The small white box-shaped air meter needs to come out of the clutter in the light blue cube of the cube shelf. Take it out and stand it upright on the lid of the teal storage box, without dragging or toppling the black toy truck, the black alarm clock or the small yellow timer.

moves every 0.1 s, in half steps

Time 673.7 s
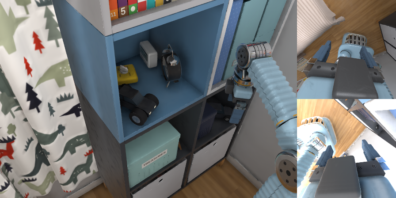C544 R575656395500600500517500599094e592626322 L479656239500600500516500599094e544631207

R501498499 L501498499
R501492499 L501492499
R501478499e500482500 L501478499e500482500
R503460500e500464500 L503460500e500464500
R503446500e500450503 L503444500e499450501
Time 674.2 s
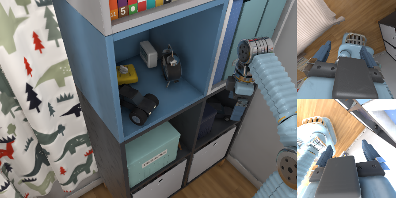C544 R575651395500600500517500599094e592623322 L479651239500600500516500599094e544628208

R501442499e500452503 L501442499e497452503
R500442500e500454503 L500444500e496454504
R500448500e499454501 L500450500e499454501
R503454500e500454500 L501452499e501454499
R501464499e500454494 L501462499e506452494
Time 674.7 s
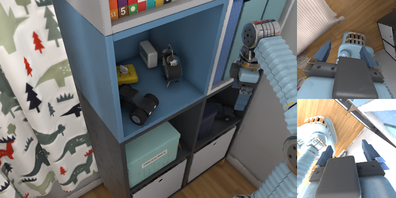C544 R575639395500600500517500599094e592612323 L479639239500600500516500599094e544617208

Re502468493 Le506468494
R501492499
hold
hold
hold
hold
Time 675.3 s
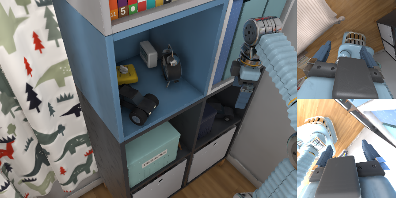C544 R575638395500600500517500599094e592608322 L479638239500600500516500599094e544613207

R483488491507504504496
R464478482515508507490
R440468475524514513500 L501496499
R426464472529516516494
R417460474532518519500e486506436
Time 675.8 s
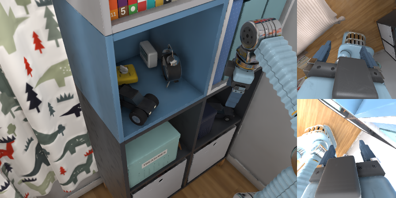C544 R565633391494599513524488596078e592608314 L479638239500600500516500599094e544613208

R413460478534518520496e480508439
R410460487532516522500e477510447
R410460493533516523500e477510453
R411460500532516525500e472510460
R411460505532516525500e468510461
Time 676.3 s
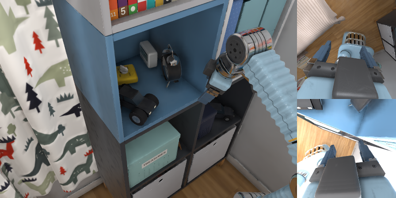C544 R543625388482589541541469586074e587611302 L479638239500600500516500599094e544613208

R409460512531516526500e464510468
R409462518531516526500e461508474
R410464525529516527500e457510478
R410466534531516529500e451510483
R414468541528516529500e444512490
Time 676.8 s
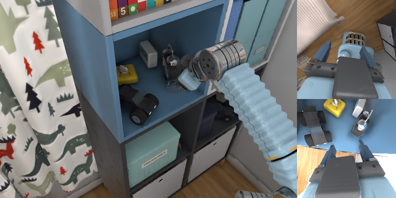C544 R521616392472572564559460570074e576613296 L479638239500600500516500599094e544613207

R416472548526518530500
R421476556522520532500
R425480564519522531500
R432486571515524533500
R441492577512526530500
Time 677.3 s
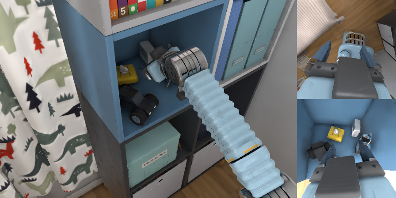C544 R502612405470552580579467552074e560616299 L479638239500600500516500599094e544613207

R455498574507528527500
R468504570502526523500
R480506560500522520500
R491506548497518514500
R498502527
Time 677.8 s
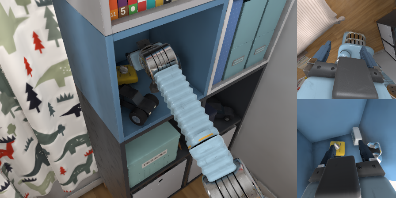C544 R494613421478546586592481534074e545620308 L479638239500600500516500599094e544613207

R500500511500504503500
hold
hold
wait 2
R503496500
R504494499
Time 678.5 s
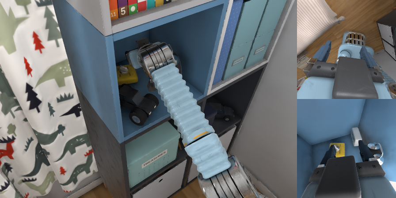C544 R494614422479546586593482532074e544620309 L479638239500600500516500599094e544613207

hold
hold
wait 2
R503496500e514490506
Re536478515
Re553470521
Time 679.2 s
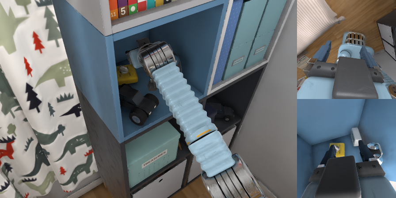C544 R494613422479546586593482532074e547618310 L479638239500600500516500599094e544613207

Re556470527
Re555472531
Re553476535
Re553478541
Re551482545
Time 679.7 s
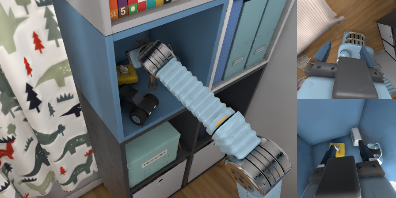C544 R494613422479546586593482532074e560612317 L479638239500600500516500599094e544613207

Re551484551
Re548488556
Re546492559
R501496499e530496543
hold
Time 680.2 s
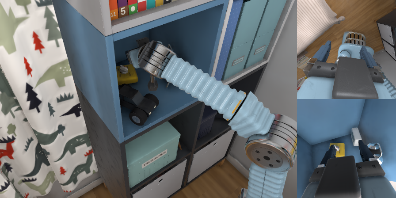C544 R494613422479546586593482532074e571609329 L479638239500600500516500599094e544613207

R501496499
hold
hold
hold
R506496500e507500507
R514494503e519498520
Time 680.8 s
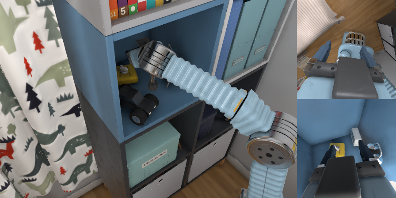C544 R494613422479546586593482532074e572609330 L479638239500600500516500599094e544613207

R523494506e535500539
R525498509499500499500e543502556
R520504512e542508576
R508508514500500497500e534514587
R496512513503500497500e521522591
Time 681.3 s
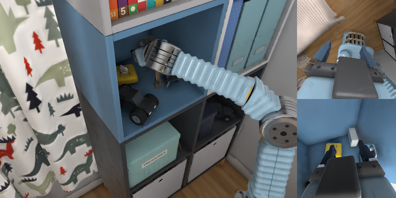C544 R498614425479547586593481533074e581610344 L479638239500600500516500599094e544613207

R481514510507498499500
R474512502507498499500e496526571
R476508498507498499500e492524555
R483506497
hold
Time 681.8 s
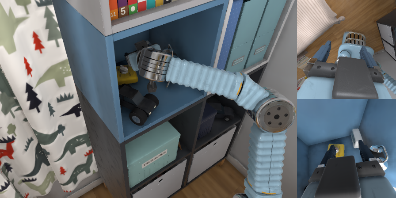C544 R493617425479543588592479533074e581615359 L479638239500600500516500599094e544613207

hold
R501496499
hold
R501496499500500500505
R505498509497500497500
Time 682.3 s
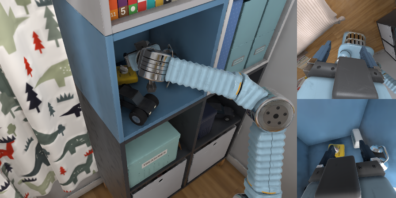C544 R493617425479543588592479533079e580616360 L479638239500600500516500599094e544613207

R508500526495502491500
R513504548489504486500
R516510563486506480500
R518514571483506477500
R517518570482506476500
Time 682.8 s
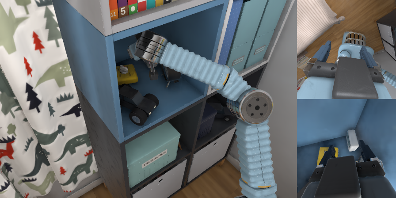C544 R495619437487553584590470533079e573623371 L479638239500600500516500599094e544613207

R516520563481506480500
R513520554482506484500
R512518544485504490500
R509516533489502494500
R507510519493502496500
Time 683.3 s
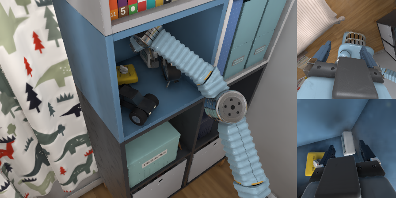C544 R498625450497566575587465535079e559631376 L479638239500600500516500599094e544613207

R504502507
R503498500
hold
hold
hold
hold
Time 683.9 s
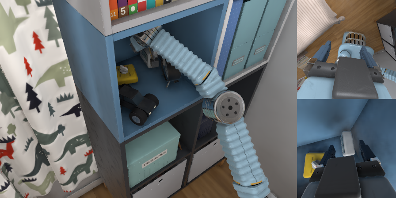C544 R498626450498567574587464534079e557632376 L479638239500600500516500599094e544613207

Re500490489
Re502484482
Re502482479
Re499486482
Re498488480
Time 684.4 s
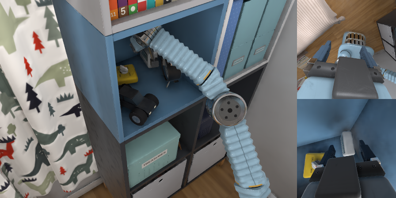C544 R498626450498567574587464534079e558629373 L479638239500600500516500599094e544613207

hold
Re496490482
R501498499
Re495488480
hold
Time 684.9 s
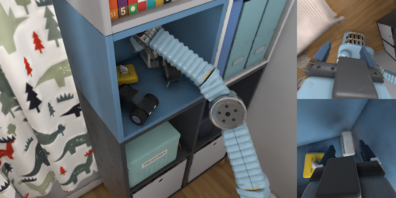C544 R498626451498567574587464534079e557626369 L479638239500600500516500599094e544613207

hold
hold
hold
R507506507497502497495
R511516517493502493500
R514532523486502494500
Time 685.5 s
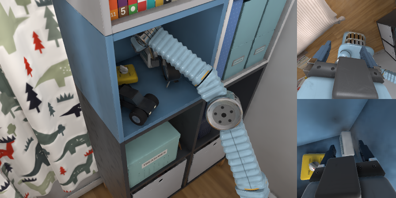C544 R499628453501569572586463535074e556627369 L479638239500600500516500599094e544613207

R511542520482502498500
R510542516480500502500
R507536510483500505500
R506526503486498508500
R504520499490498507500
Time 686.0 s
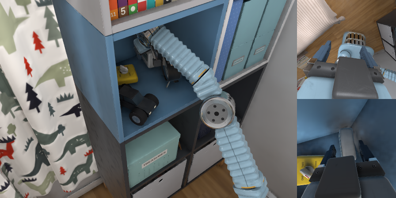C544 R501637456498578562587471540074e553631373 L479638239500600500516500599094e544613207

R500512494496496496500
R493506493500498489500
R486498494504506496500
R484492498508518511500
R484488498511526520500
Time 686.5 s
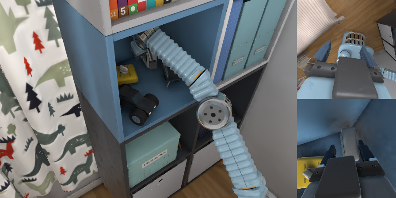C544 R498638455501577564589471534074e551632373 L479638239500600500516500599094e544613207

R484488498512528521500
R484488498515528522500
R484486498521526522500
R489486500525524520500
R490486501527520519500
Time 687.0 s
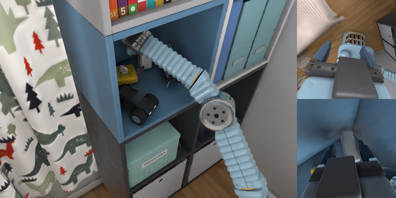C544 R495636455503568573598482512074e552630371 L479638239500600500516500599094e544613207

R493486501524518516500
R494488500521514513500
R497492500513510507500
hold
hold
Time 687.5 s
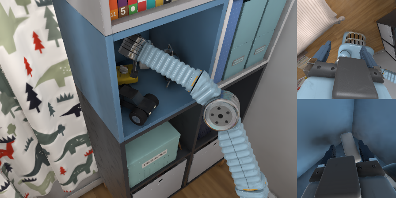C544 R493635456506558581600490500074e554627369 L479638239500600500516500599094e544613207

hold
R504500499503494506500
R506502500505488509496
R511508500508484511500
R508514500508482511492
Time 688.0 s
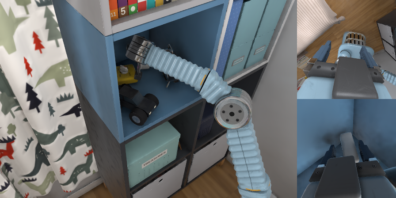C544 R494636456497555584600495507074e561624368 L479638239500600500516500599094e544613207

R507518499511486512500
R504518499510490510500
R504514499508494506500
R504508499506496503500
hold
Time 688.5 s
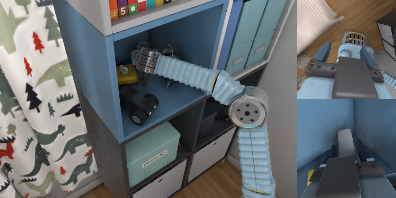C544 R495641456488549587599500513066e570620365 L479638239500600500516500599094e544613207

R501498499
hold
R501498499500500500466
R501496499
hold
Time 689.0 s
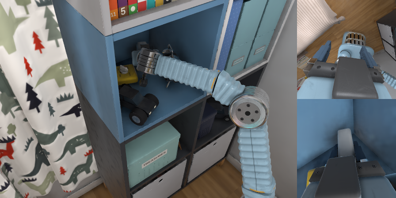C544 R495641456488549587599500514045e571619365 L479638239500600500516500599094e544613207

hold
R500494497
R500482497
R499466496
R499450490
R496442484
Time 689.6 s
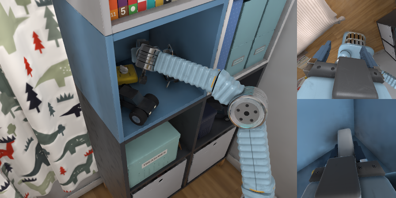C544 R494636456488549586599500514044e570620365 L479638239500600500516500599094e544613207

R496440476
R495444472
R498450469
R498458472
R500472480
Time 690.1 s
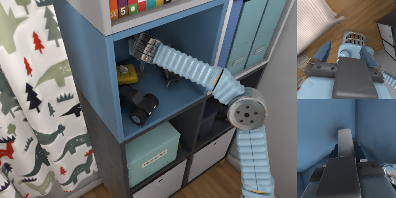C544 R493626451488549586599500514044e568619363 L479638239500600500516500599094e544613207

hold
hold
hold
R507488479
R514478454500498500500
R521466424500494500500
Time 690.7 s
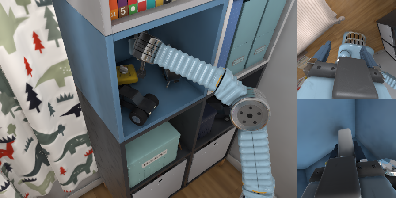C544 R494622446488548587599500514044e570618361 L479638239500600500516500599094e544613207

R526462406500488500500
R530462390500484500500
R535466383500482500500
R536472379500480500500
R536476376500478500500
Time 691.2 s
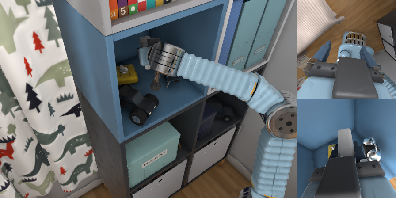C544 R501615421477548585596500526044e588612351 L479638239500600500516500599094e544613207

R539484376499478499500
R541490378499478499500
R542498379497480500500
R543504378497482500500
R543510381499486499500e564510466
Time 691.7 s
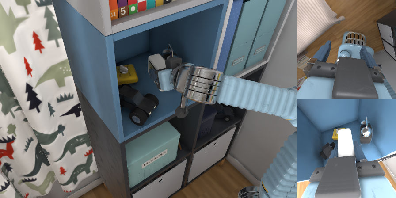C544 R510614392463548579591500542044e607612343 L479638239500600500516500599094e544613208

R543516381500490500500
R539528388
R535542395
R524558410
R516574421
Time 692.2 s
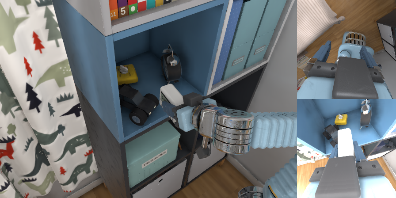C544 R518620369459548578589500546044e618615336 L479638239500600500516500599094e544613208

R505590436
R497602450
R488610464
R482616476
R478618488
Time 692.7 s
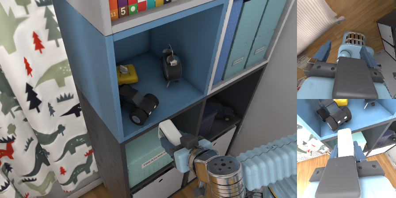C544 R518644356460548578589500546044e617614335 L479638239500600500516500599094e544613208

R475616500
R473610515
R468600530
R466586552
R465574567
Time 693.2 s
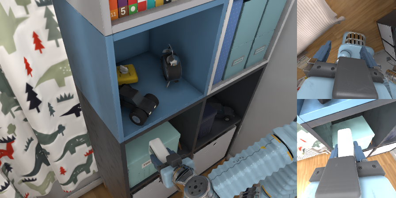C544 R510672360460548578589500546044e602611340 L479638239500600500516500599094e544613207

R463558586
R461544598
R464532607
R465524605
R470516596
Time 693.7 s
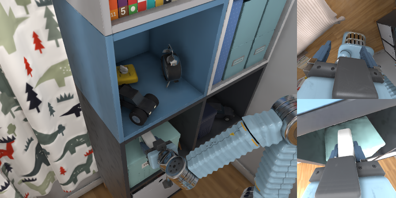C544 R501684383460549577589500546044e591611347 L479638239500600500516500599094e544613207

R474512580
R482506562
R486502546
R494498528
hold
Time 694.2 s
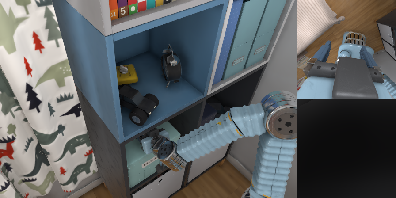C544 R496688397460549577589500546044e585612352 L479638239500600500516500599094e544613207

hold
hold
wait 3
R499494499
hold
hold
